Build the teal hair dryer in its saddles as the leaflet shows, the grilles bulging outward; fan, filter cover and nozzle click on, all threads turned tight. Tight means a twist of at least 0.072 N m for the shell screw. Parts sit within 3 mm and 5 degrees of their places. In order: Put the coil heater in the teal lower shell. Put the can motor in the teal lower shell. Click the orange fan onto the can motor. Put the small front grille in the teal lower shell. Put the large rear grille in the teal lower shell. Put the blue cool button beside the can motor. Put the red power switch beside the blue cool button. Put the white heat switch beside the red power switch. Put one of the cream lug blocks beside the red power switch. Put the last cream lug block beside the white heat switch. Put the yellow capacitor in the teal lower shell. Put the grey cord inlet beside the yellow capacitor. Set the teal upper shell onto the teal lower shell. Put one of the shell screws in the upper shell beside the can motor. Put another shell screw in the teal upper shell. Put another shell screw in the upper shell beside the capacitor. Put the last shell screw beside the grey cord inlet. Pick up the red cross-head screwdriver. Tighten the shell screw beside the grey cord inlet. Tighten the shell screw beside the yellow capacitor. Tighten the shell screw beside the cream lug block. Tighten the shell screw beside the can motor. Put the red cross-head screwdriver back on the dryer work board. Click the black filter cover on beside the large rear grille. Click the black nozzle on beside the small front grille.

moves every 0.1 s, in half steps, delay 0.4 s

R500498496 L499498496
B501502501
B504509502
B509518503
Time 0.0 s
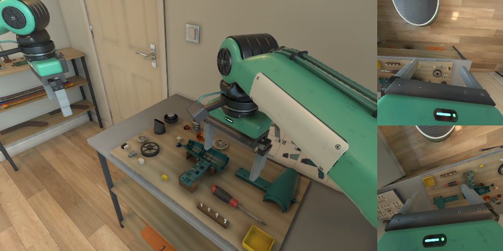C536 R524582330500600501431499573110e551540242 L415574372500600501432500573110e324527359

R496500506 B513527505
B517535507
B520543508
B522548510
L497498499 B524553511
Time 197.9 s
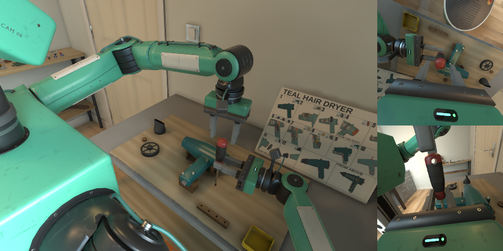C536 R524618368413500549549500587026e564623249 L526599367500600500413500549051e452558423

L496518500
L497506499
hold
hold
hold
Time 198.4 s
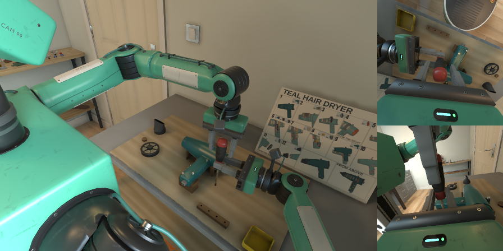C536 R524618368413500549549500587026e564623249 L526609367500600500413500549051e452562424

L496498501500500500460
L496498501500500500460
L497498499500500500461
L497498499
hold
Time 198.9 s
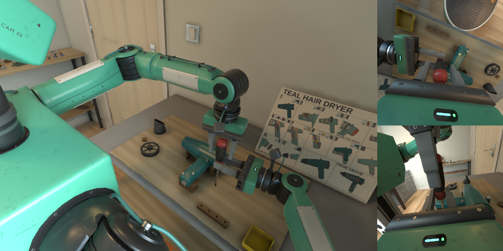C536 R524618368413500549549500587026e564623249 L526610367500600499413501549050e452563424

hold
hold
hold
R497498499500500500530
hold
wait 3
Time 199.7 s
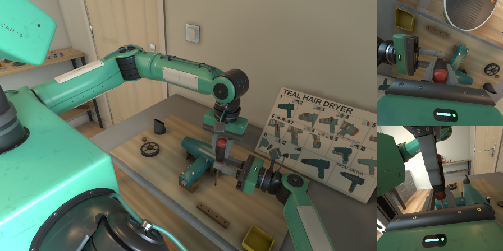C536 R524618368413500549549500587026e564623249 L526610367500600500413500549029e452563424

hold
L493494503
L485490506
L481486507
L484486508
L480482510500498500500
L468476512500494500500
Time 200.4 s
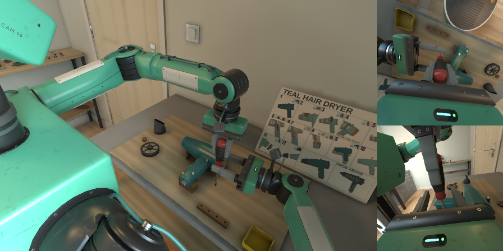C536 R524618368413500549549500587056e564623249 L526610367500600499413500549029e452563424

L451470516500486500500
L436466518500476500500
L427468517500470500500
L425480515500466500500e446478533
L432494513500466500500
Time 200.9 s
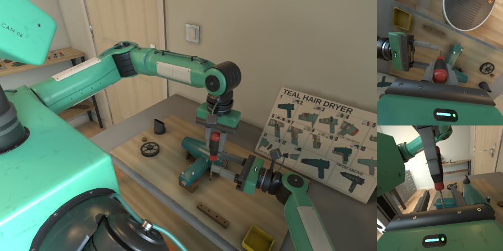C536 R524618368413500549549500587056e564623249 L521606370500600500412501547029e448561428

L448504509501472502500
L466508506501482502500
L484510502
L494506500500498500500
hold
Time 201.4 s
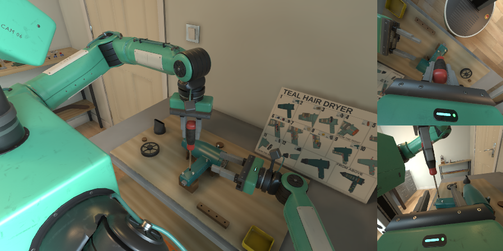C536 R524618368413500549549500587056e564623249 L501600375502600500402502518029e432555438

L497498499
hold
hold
hold
hold
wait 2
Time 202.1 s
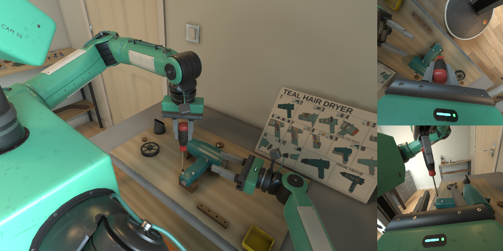C536 R524618368413500549549500587056e564623249 L498602375501600500401501512029e431556439

L499502498502496499500
L500506496502494499500
L499510496500500500500
L497512499500516500500
L496508500500556500500
L495506498499592498500
L495506498499608498500
L496506500500612500500
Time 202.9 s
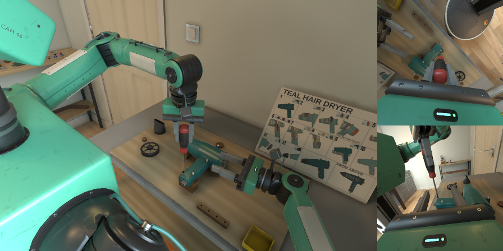C536 R524618368413500549549500587056e564623249 L498604375501600501401500512029e432557439

L496506500500614500500e505526502
L495506498497614499500
L493506498497612499500
L493506498497614499500
L496506500497614499500e495504504
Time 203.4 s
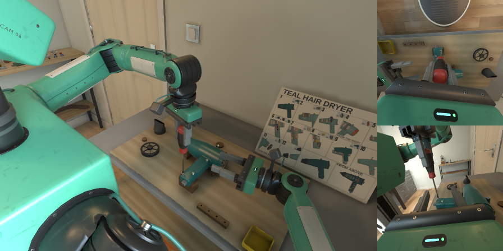C536 R524618368413500549549500587056e564623249 L498604374500600501448499586029e433563439

L496506500497612499500e493490503
L494506500497612499500
L496506500498614501500
L496506501498614501500e498500501
L496506501498614501500e493488503
